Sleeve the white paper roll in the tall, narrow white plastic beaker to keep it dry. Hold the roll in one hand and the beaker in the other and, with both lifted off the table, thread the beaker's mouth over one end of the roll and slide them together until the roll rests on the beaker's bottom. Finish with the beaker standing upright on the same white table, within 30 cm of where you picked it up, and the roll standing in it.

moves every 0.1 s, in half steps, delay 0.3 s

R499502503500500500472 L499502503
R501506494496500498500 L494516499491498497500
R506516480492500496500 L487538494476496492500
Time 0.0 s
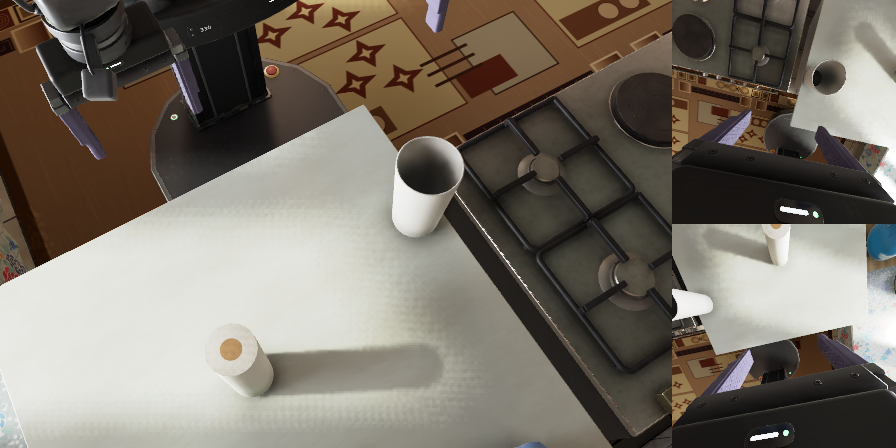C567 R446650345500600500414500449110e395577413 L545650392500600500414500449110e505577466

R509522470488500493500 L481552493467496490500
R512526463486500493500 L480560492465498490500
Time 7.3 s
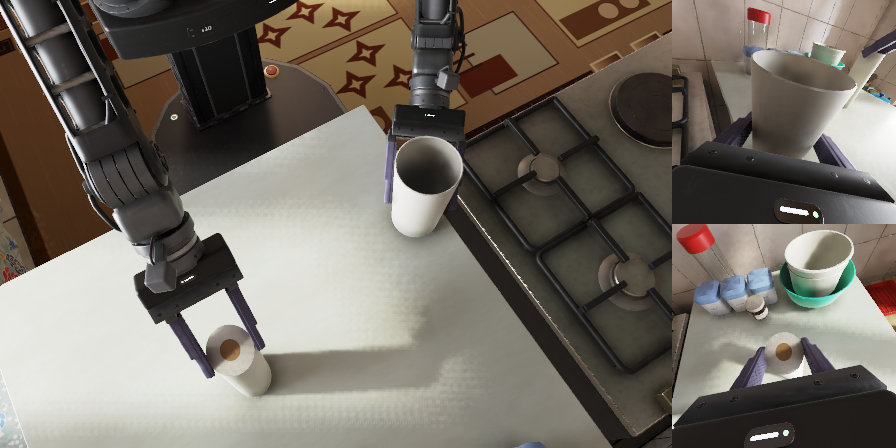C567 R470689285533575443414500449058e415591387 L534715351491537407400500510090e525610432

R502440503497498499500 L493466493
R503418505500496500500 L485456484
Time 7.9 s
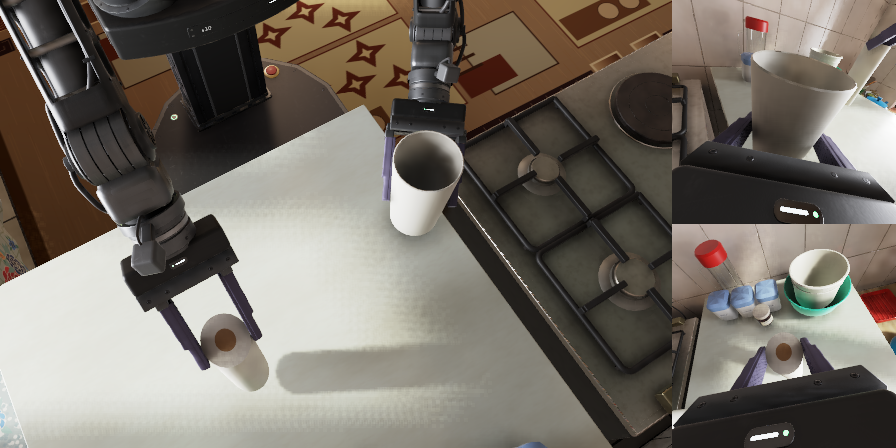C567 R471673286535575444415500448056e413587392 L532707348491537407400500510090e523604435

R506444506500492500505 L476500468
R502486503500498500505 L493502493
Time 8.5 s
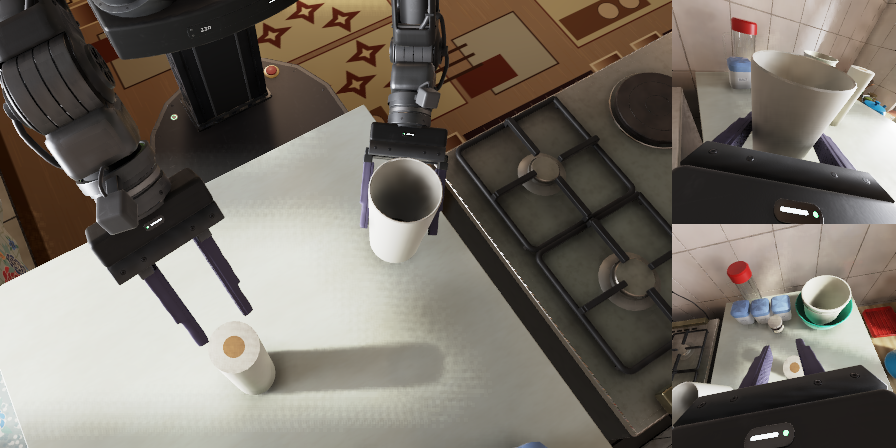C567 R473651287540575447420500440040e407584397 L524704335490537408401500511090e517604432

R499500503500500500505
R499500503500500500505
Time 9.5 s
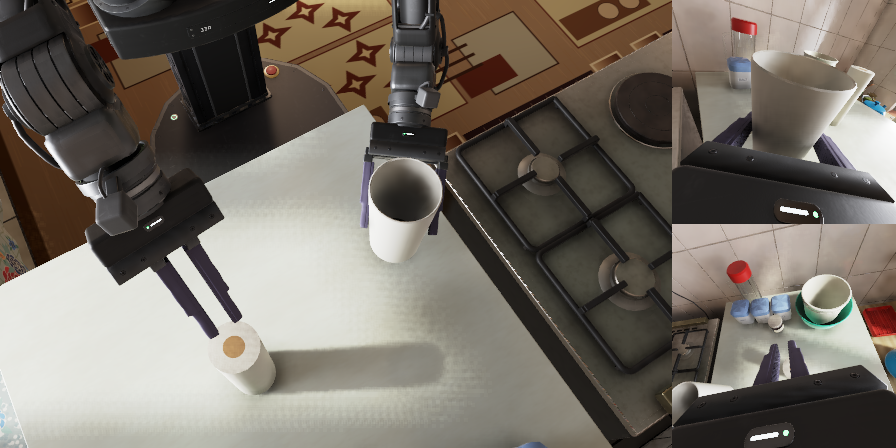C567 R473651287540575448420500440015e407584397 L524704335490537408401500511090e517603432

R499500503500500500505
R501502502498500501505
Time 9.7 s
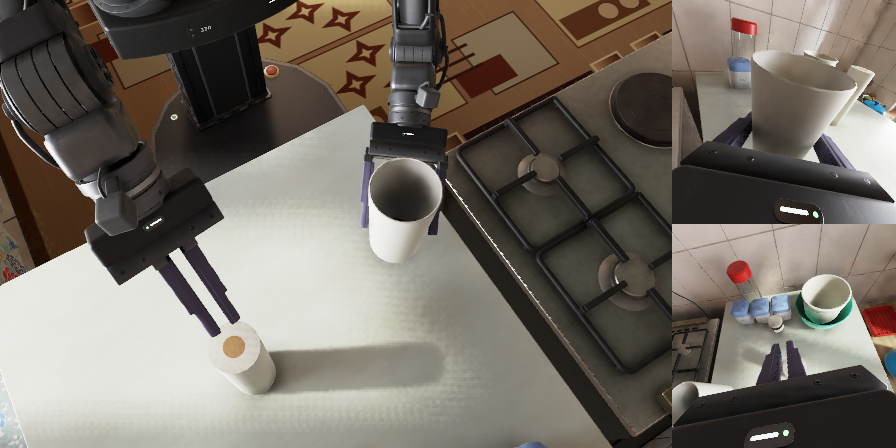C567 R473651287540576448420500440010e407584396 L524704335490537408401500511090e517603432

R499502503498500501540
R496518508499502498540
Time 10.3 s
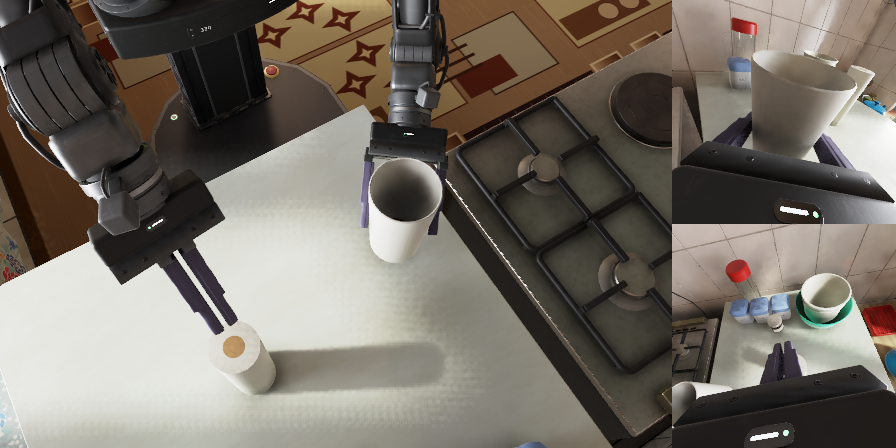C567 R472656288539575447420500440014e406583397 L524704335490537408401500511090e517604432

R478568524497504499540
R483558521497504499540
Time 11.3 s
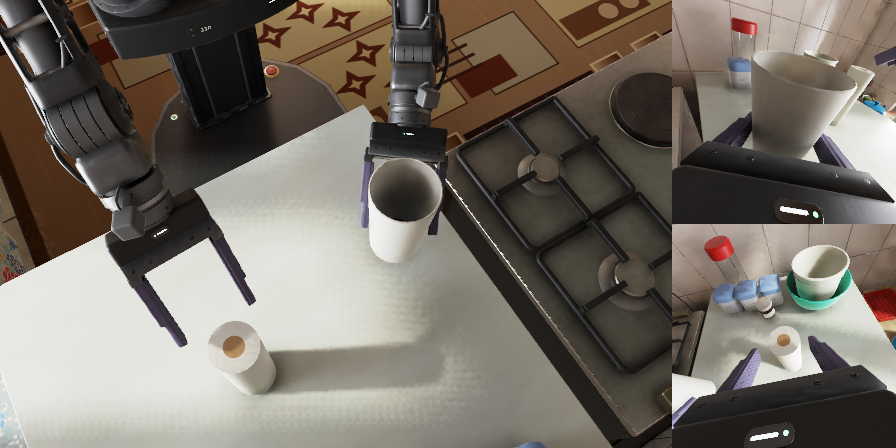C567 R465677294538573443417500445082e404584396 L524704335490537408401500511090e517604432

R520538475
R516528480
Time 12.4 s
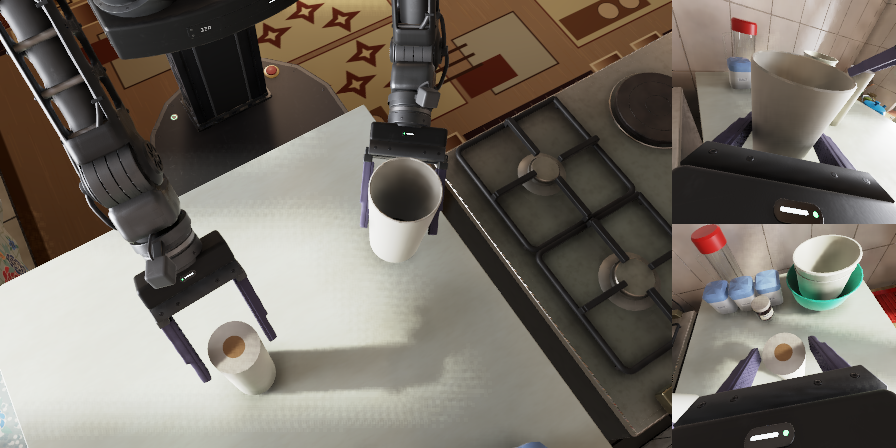C567 R471689286538573443417500444082e411592386 L524704335490537408401500511090e517603432

hold
R499502503500500500495
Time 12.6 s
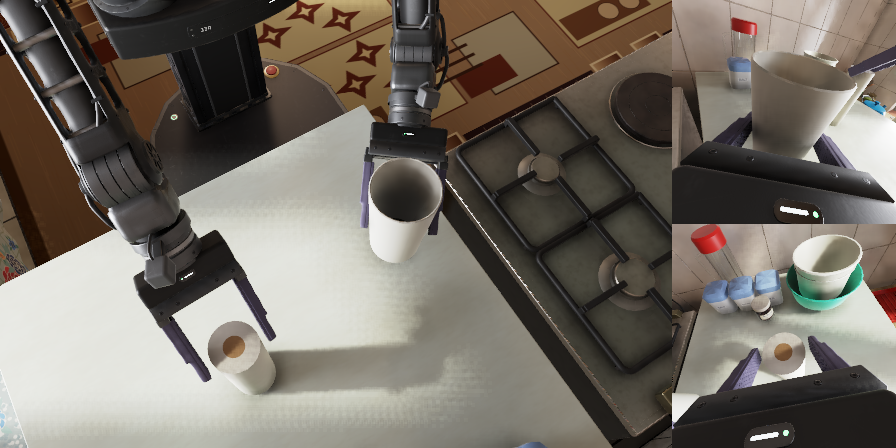C567 R471689286538573443417500444077e410592386 L524704335490537408401500511090e517603432

hold
R498500501500500500495
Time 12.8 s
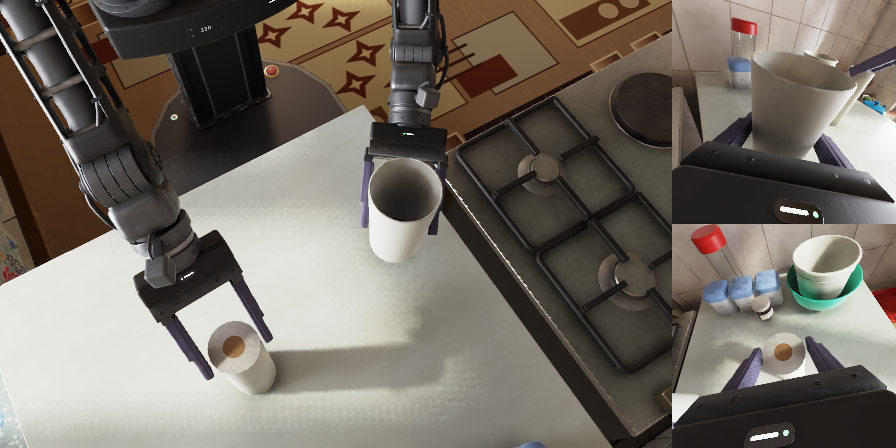C567 R471688286538573443417500444072e411592386 L524704335490537408401500511090e517603432

hold
R499500503499500498495
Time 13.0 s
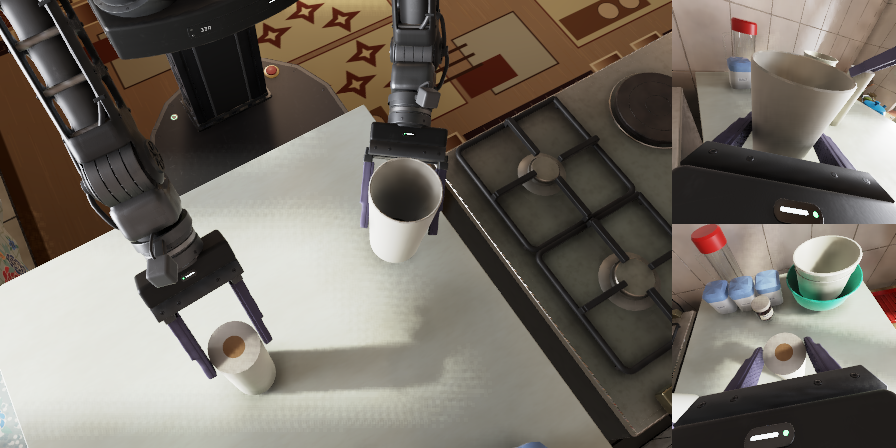C567 R471689286538573443417500444067e411592386 L524704335490537408401500511090e517603432

R499500503
R499500503500500500495
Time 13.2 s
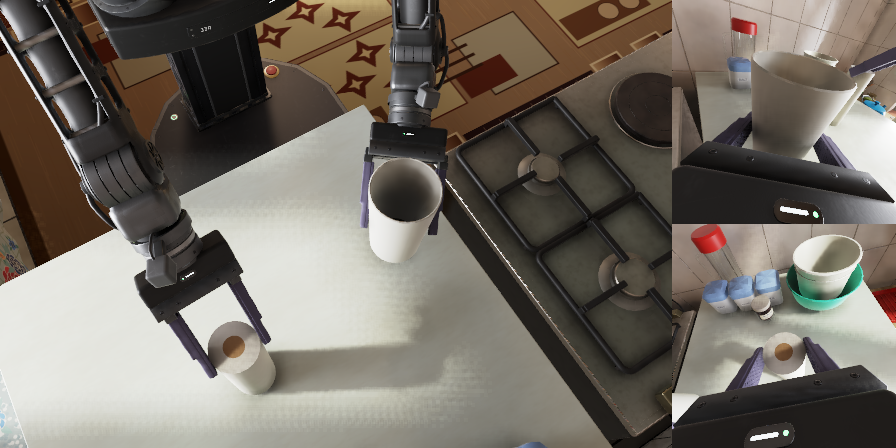C567 R471689286538573443417500444064e411592386 L524704335490537408401500511090e517603432

hold
hold
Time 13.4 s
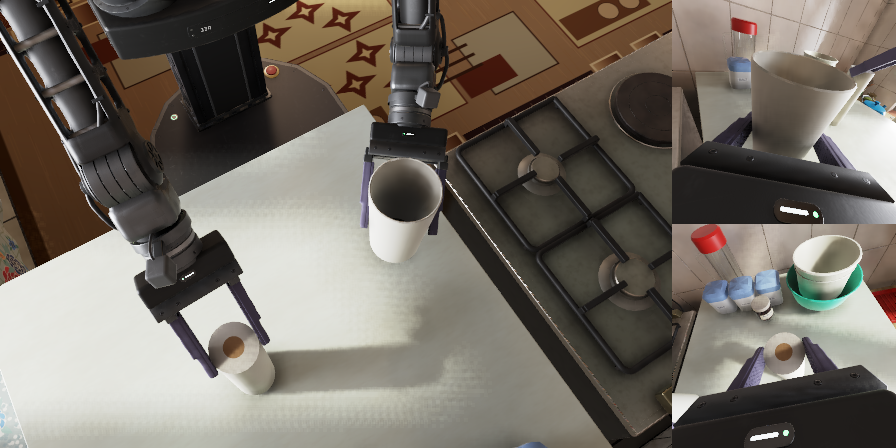C567 R471689286538573443417500444061e410592386 L524704335490537408401500511090e517603432

R501500502500500500495
hold
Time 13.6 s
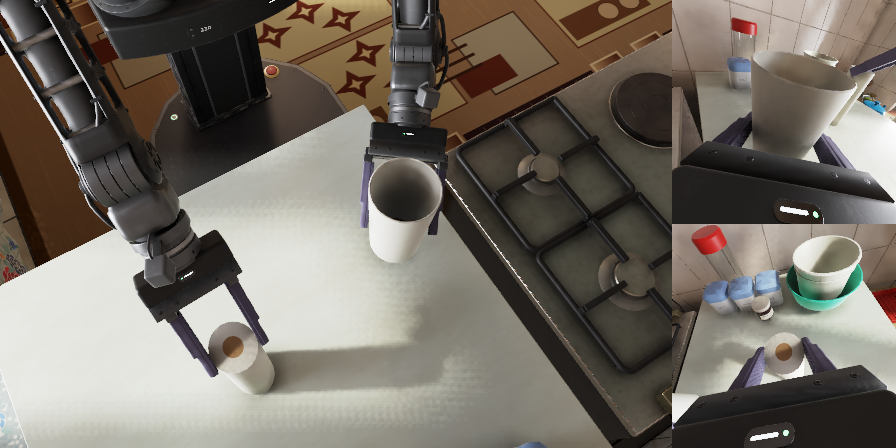C567 R471689286538573443417500444059e411592386 L524704335490537408401500511090e517603432

R499496503500500500505 L498500501
R499478503 L495500496
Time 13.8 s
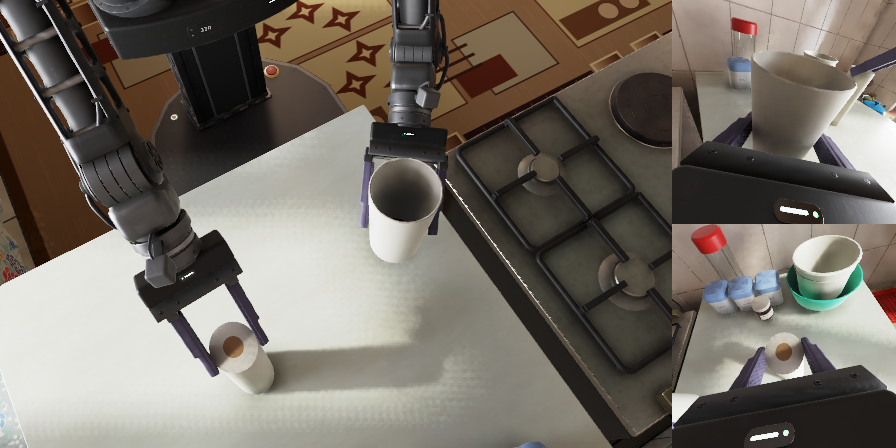C567 R471689286538573443417500444059e411592386 L524704335490537408401500511090e517603432

R502454503500500500505 L491498489
R507428507 L486500483
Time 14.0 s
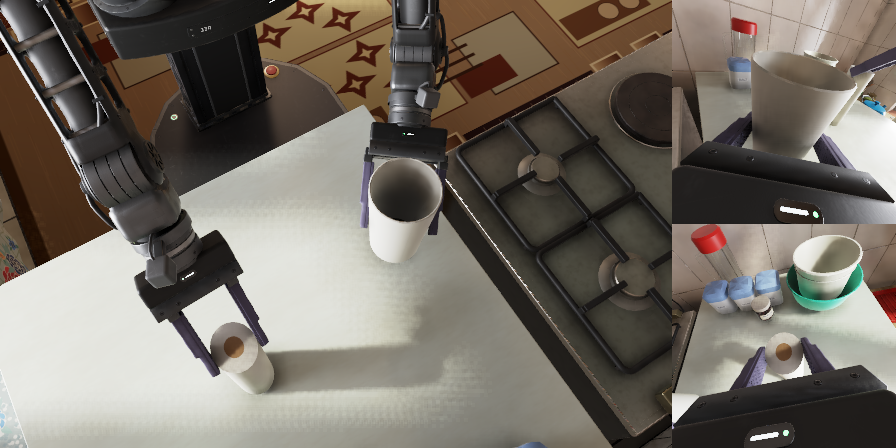C567 R471688286538573443417500444057e411591386 L524704335490537408401500511090e517603432

R513410513500496500500 L483500478
R519402514500492500505 L480500470
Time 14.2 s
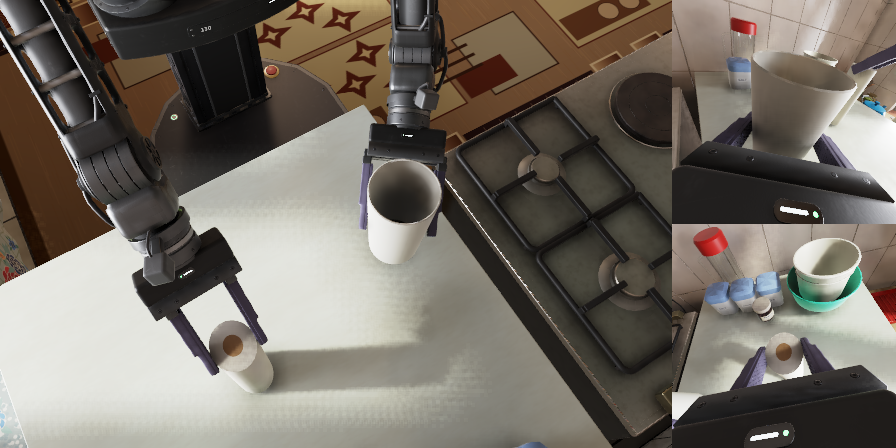C567 R471683286538573443417500444056e410590388 L523704334490537408401500511090e516604432

R522400515500490500500 L475500466
R523400516499488498500 L473500463
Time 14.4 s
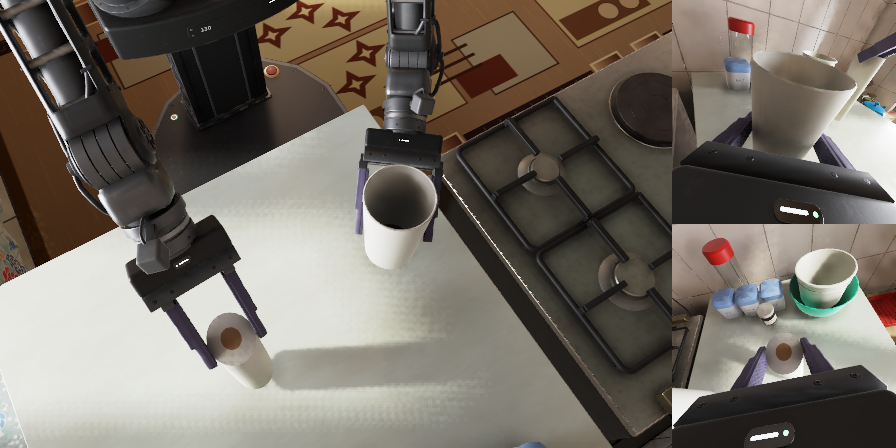C567 R473673287539573444418500443056e409586392 L521704331490537408401500511090e515604430

R523400516499488498500 L472500461
R524400518498488501500 L472500461
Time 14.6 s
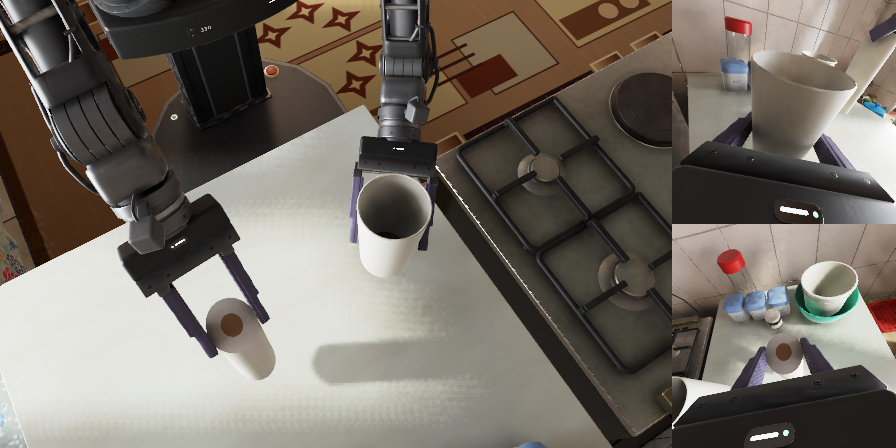C567 R475662289541573445420500440056e408584395 L518704327490537408401500511090e513606429

R526402519498488501500 L472500461500502500500
R531406522500488500500 L473500463
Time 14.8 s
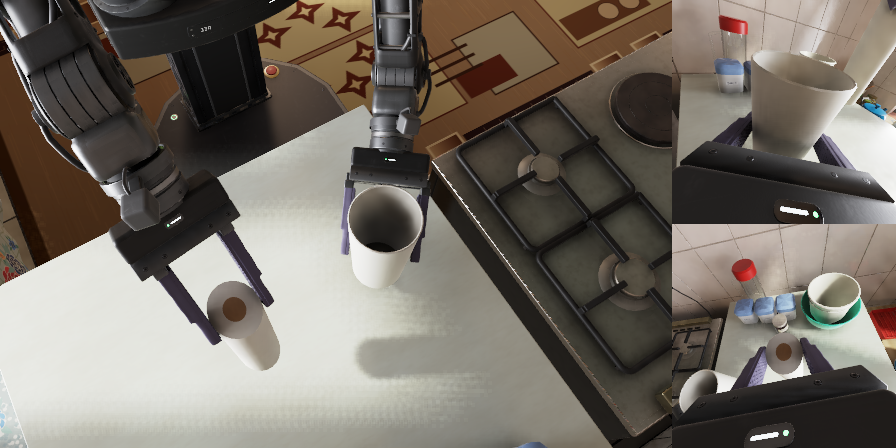C567 R477651290544573447423500437055e406583398 L515704322490537408401500511090e511607427

R543414529500488500500 L474500464
R563444542499488498500 L477500469
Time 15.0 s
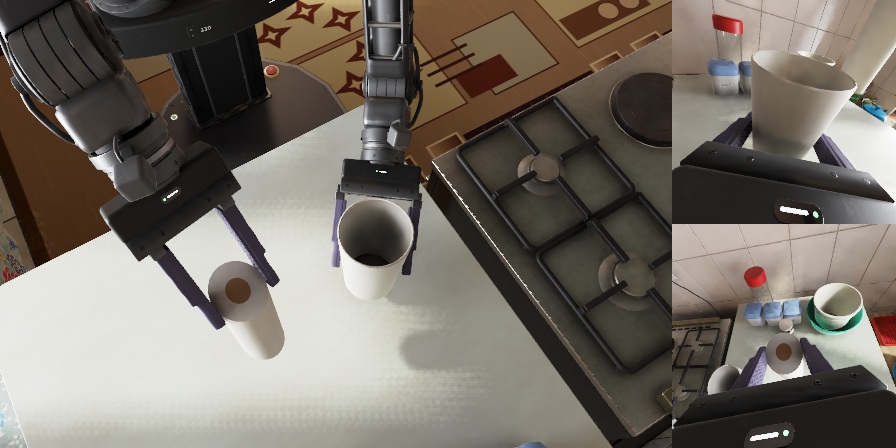C567 R480640292546573449426500433055e405582399 L512704317489537408401500512090e510609425

R577472552499488498500 L481500474
R581488554499488498500 L485500481e485508491
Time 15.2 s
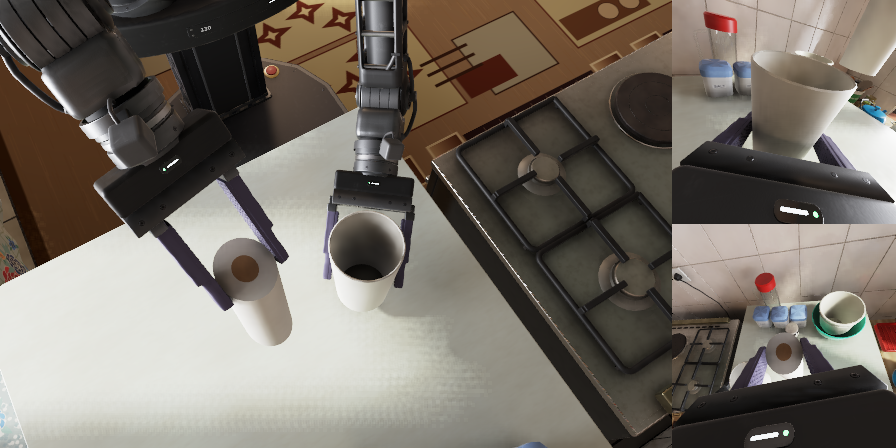C567 R485630295548573452429500430055e406582400 L509704313489537408401500512090e508610424

R573498550500490500500 L490500485e486506493
R554502539500492500500 L491498487
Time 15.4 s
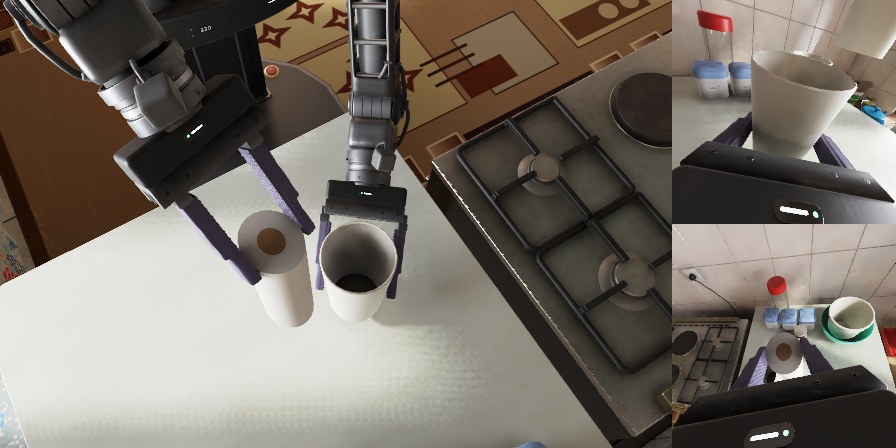C567 R493626300550573454432500426055e409581400 L507704310489537408401500512090e507612423

R536500526 L490498488
R518500517
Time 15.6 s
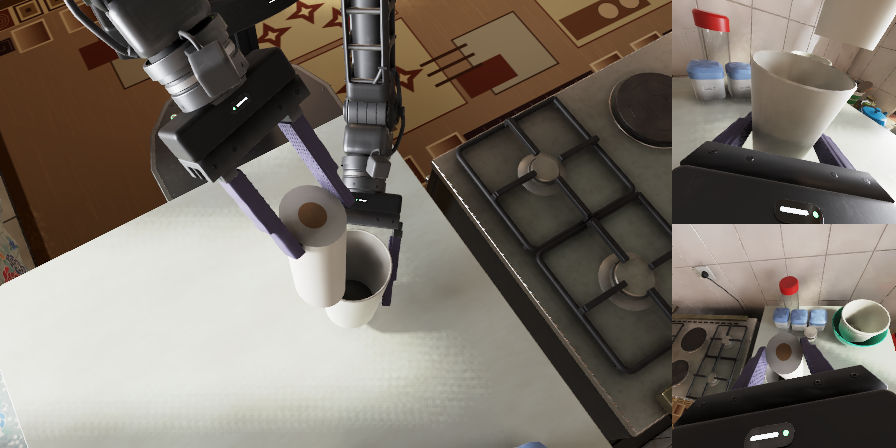C567 R502626306552573456435500424055e412582401 L506704308489537408401500512090e505612422

R505500508500498500500 L498500501
hold
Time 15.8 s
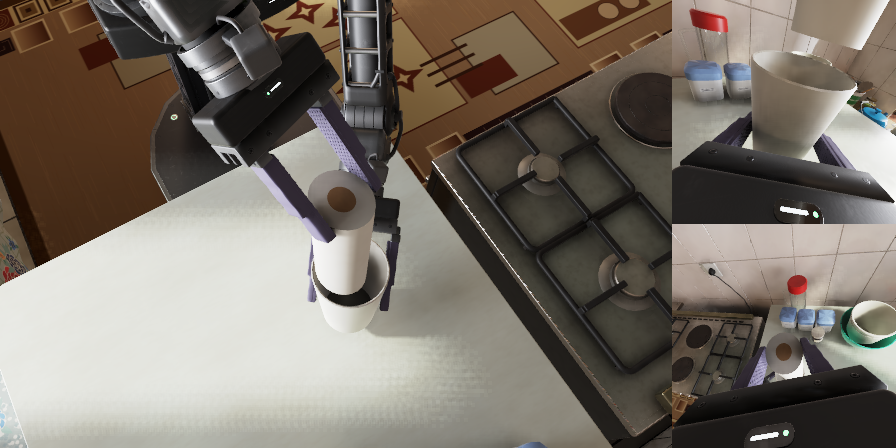C567 R506626309553573457437500423055e413582401 L505704306489537408401500512090e504613421

hold
R499514503 L499494503
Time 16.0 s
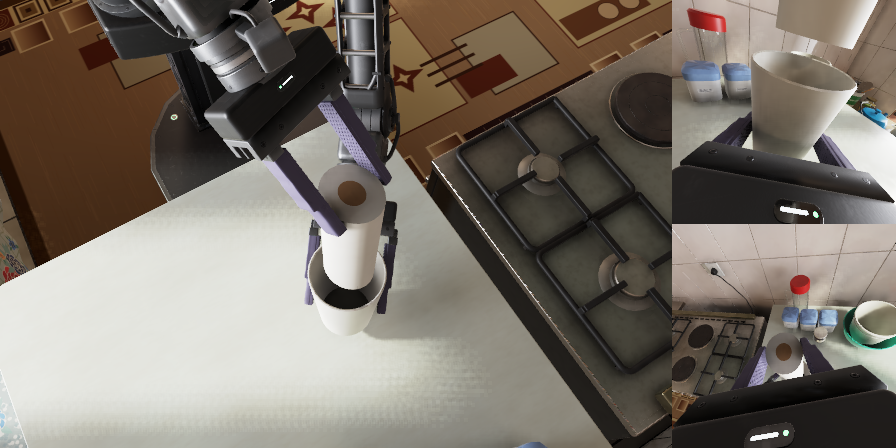C567 R507626309553573457437500422055e413582401 L504704306489537408401500512090e504613421

R498530504499500498500 L501486504498502501500
R497544502 L501480504
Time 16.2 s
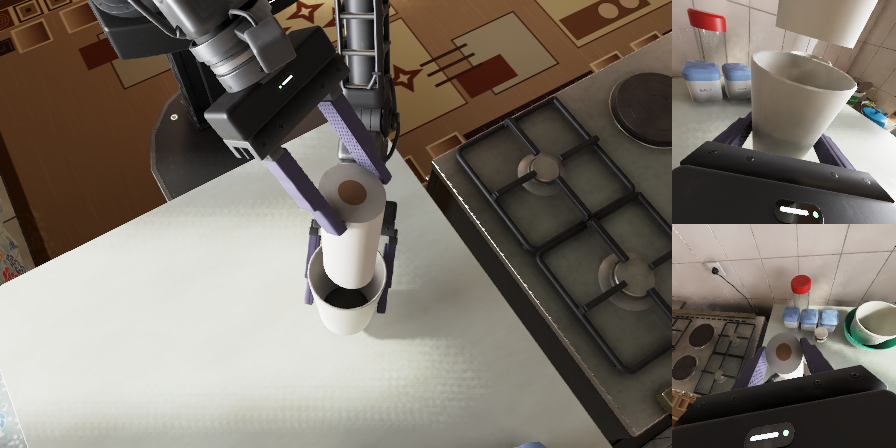C567 R507626309553573457437500422055e413582401 L504704306489537408401500512090e504613421

R498554504 L502476503
R499562503 L499472503
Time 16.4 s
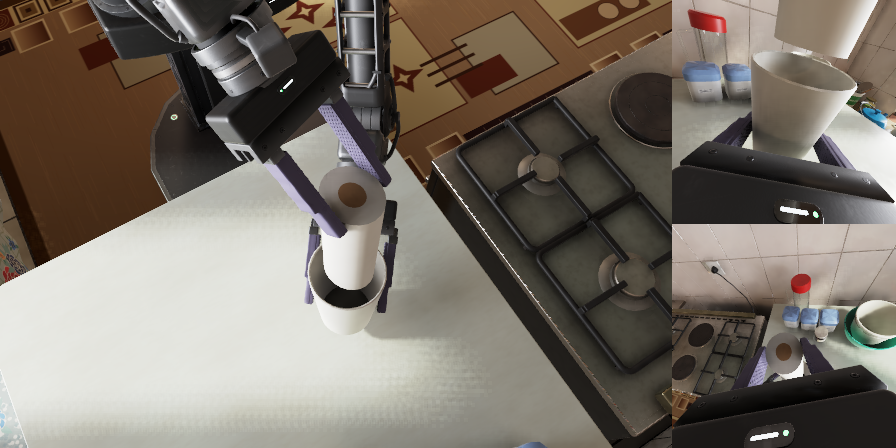C567 R507629309554573457437500422055e413581401 L504702306489536408401500512090e504612422

R499564503 L498470501
R499564503 L498470501
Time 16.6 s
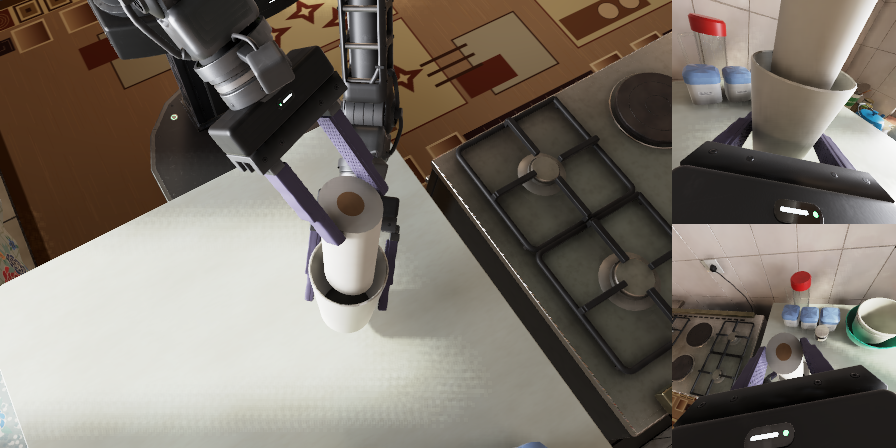C567 R507635309554572457437500422055e412582401 L505699306488536408401500512090e505610423

R499564503 L501472502
R498560504 L501472502
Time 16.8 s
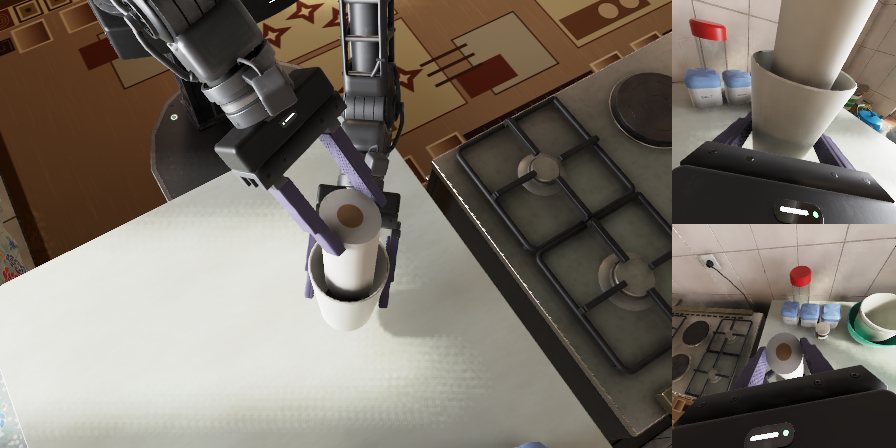C567 R507642309554572457437500422055e412582400 L504696306488536408401500513090e505608424

R498552504 L499476503
R498540504 L499482503
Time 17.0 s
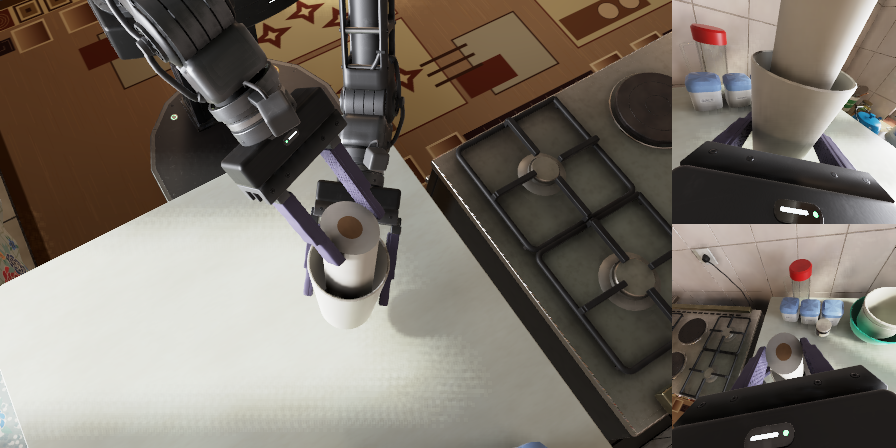C567 R507650309554572457437500422055e413583399 L505693306488536408401500512090e505606426

R499528503 L498486501
R501518504 L498492501
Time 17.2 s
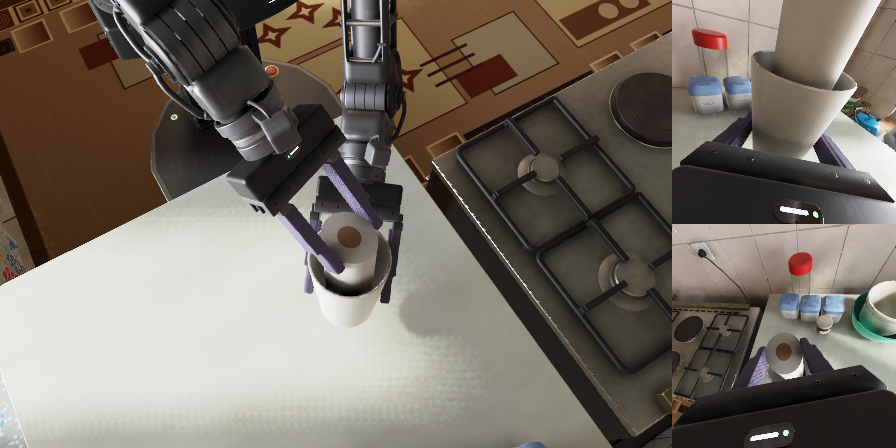C567 R507654309554572457437500422055e413583398 L505691306488536408401500513090e505605426

R499512503 L499494503
R499506503
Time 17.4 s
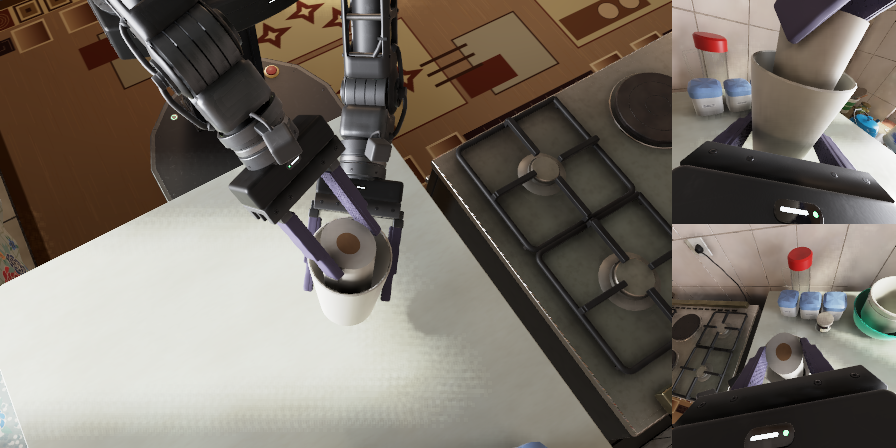C567 R507659309554572457437500422055e414584397 L505688306488536408401500513090e506604428

hold
hold
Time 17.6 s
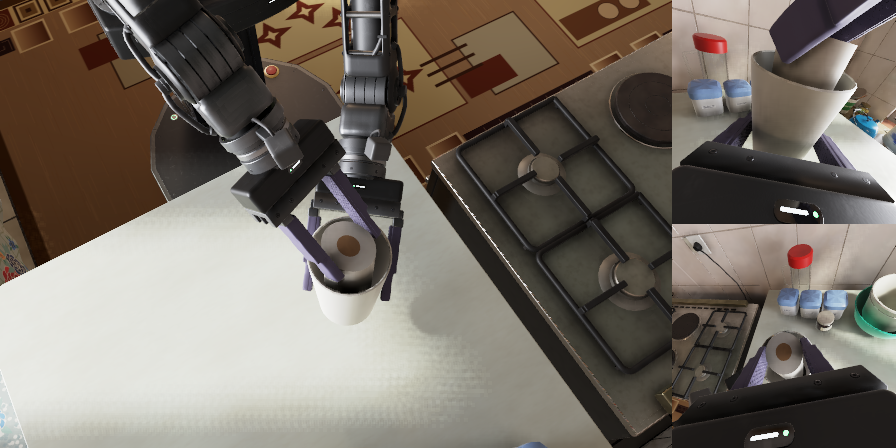C567 R507660309554572457437500422055e414584397 L505688306488536408401500513090e506603428

R499500503500500500526 L499500503
R499498503 L499502503
L499504503
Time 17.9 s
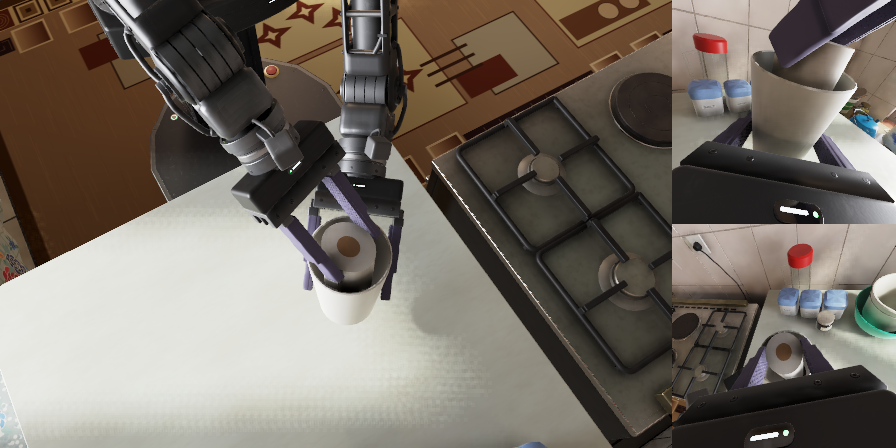C567 R507660309554572457437500422055e414584397 L505688306488537408401500513090e506603428

R501496502 L499508503
L499516503
R498494504 L501528502
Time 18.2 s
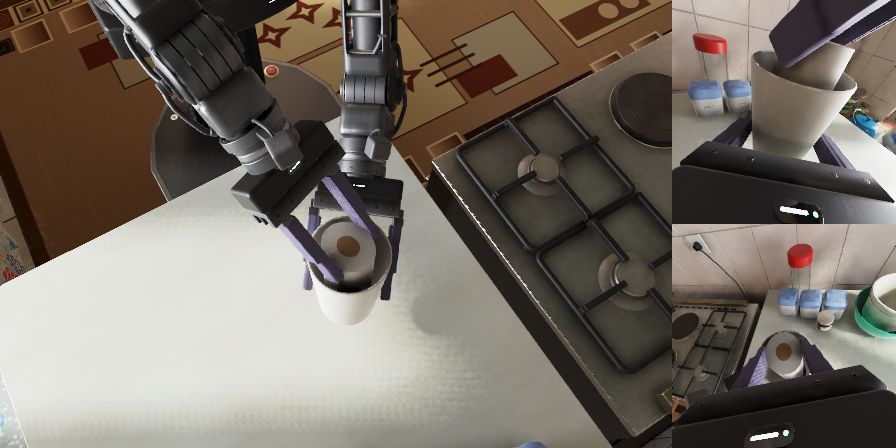C567 R507660309554572457437500422055e414584397 L504688306488536408401500513090e506604428

R487476513 L501550502
R474456522 L499566503
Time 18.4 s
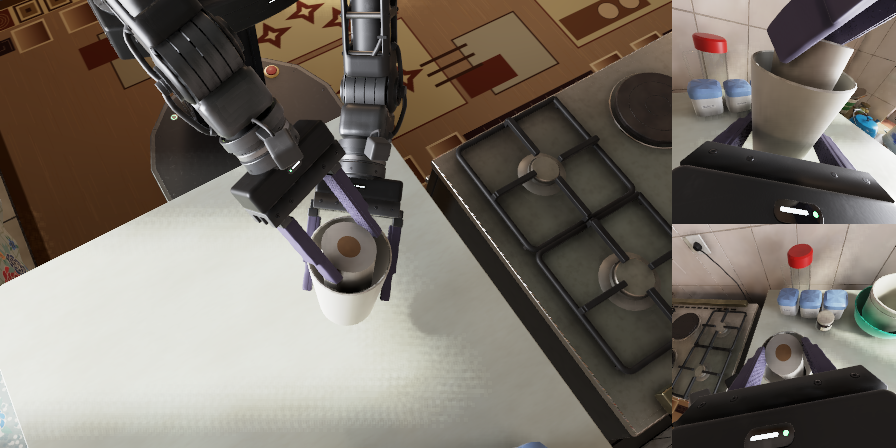C567 R507660309554572457437500422069e414584397 L504689306488536408401500513090e506604427

R465440530 L498574504e489548469
R460432534 L499574503e490550471
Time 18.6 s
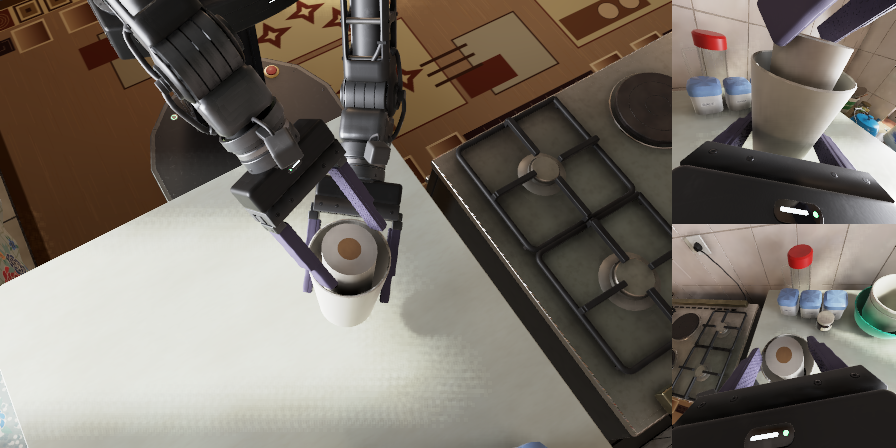C567 R507659309554572457437500422081e414584397 L504692306488537408401500513090e506606426

R461434535 L499560503
R466440529 L501544504
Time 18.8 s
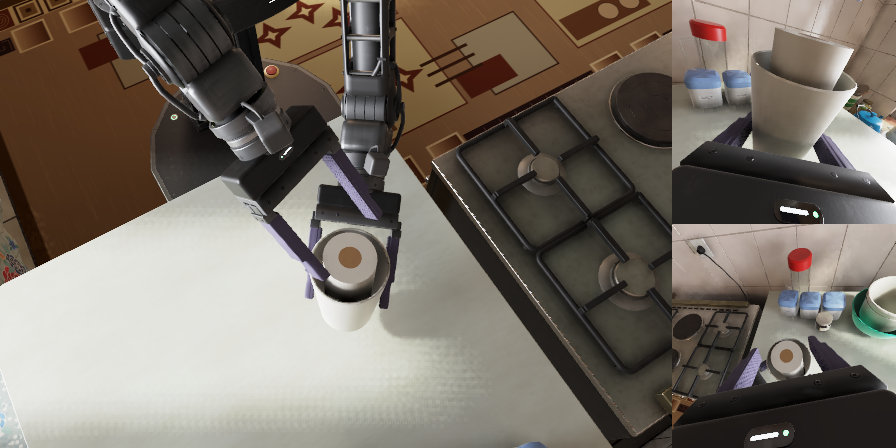C567 R503653312554572457437500422081e408581402 L505701306488536408401499513090e505613421

R475456524 L502530503
R483470518 L501520502
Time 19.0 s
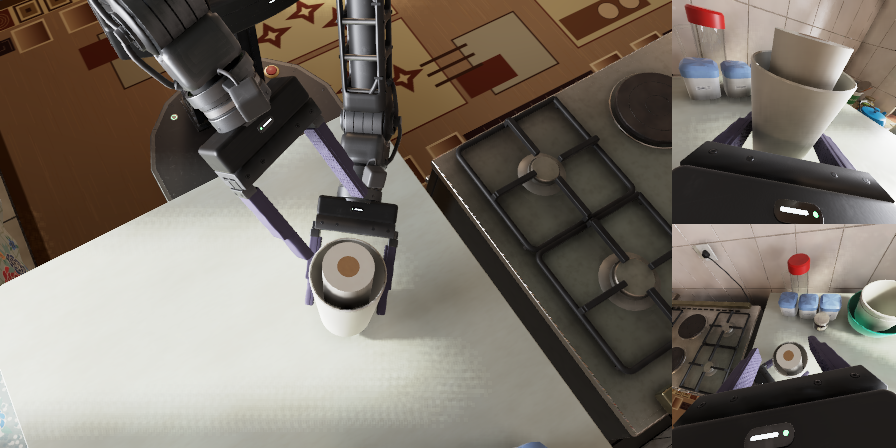C567 R498645316554572457437500422081e402579406 L504709306488536408401500513090e504619418

R492486510 L499510503
R498496504
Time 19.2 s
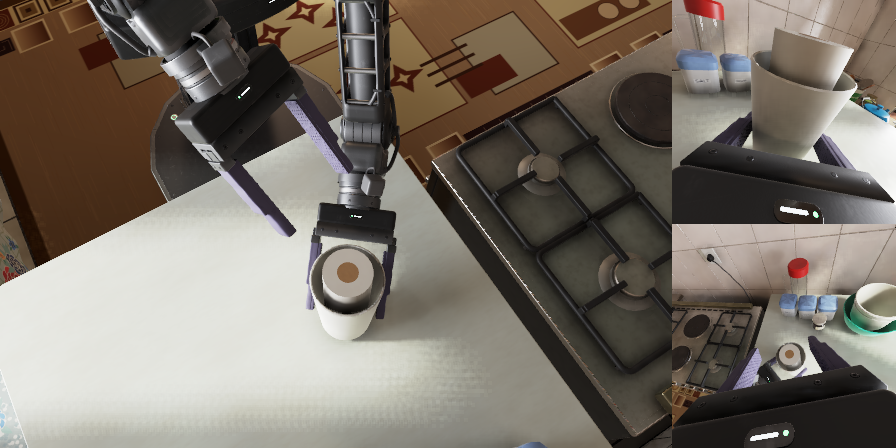C567 R495638319554572457437500422081e399578409 L504714306488536408401500513090e505621417

hold
hold
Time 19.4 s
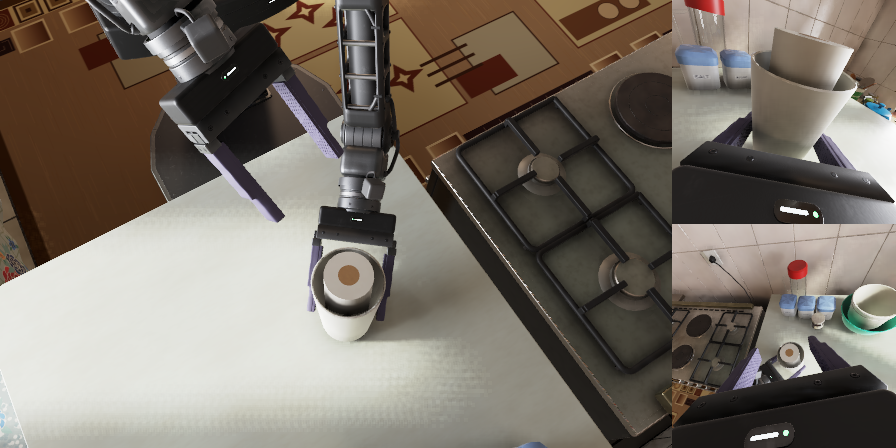C567 R494636320554572457437500422081e398577410 L505715306488536408401500513090e505622417

hold
hold
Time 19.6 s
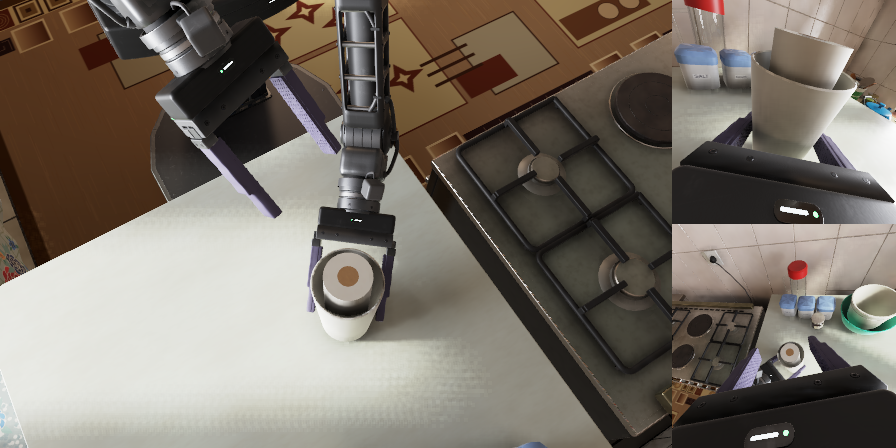C567 R493635320554572457437500422081e398577410 L504715306488536407401500513090e505622417

R501500504
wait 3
L501502502500500500520
hold
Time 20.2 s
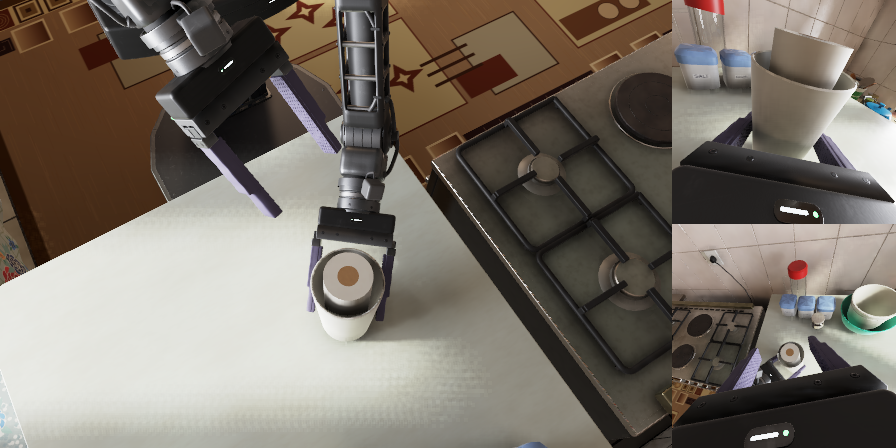C567 R493635320554572457437500422081e397577410 L504715306488536408401500513090e505622417

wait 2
L498500501
hold
